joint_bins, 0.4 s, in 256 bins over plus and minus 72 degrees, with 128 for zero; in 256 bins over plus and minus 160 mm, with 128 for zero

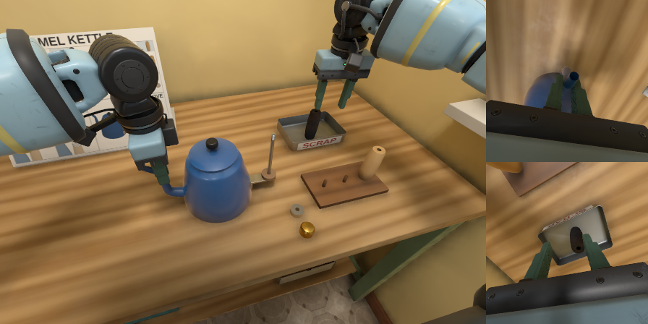R joints 131 39 -92 60 -87 97 -147, 648 -357 938, 1 -1 -100, 20 98 -1, 50. L joints 129 18 -91 86 97 -91 -19, 545 57 900, -1 0 -100, 100 6 -1, 14. Torso joints 329. Camera 218 -20 1232, 68 -18 -71, -25 -97 0

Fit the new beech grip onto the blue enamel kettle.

132 157 128 173 131 129 133 116 128 128 128 128 128 128 128 22 127
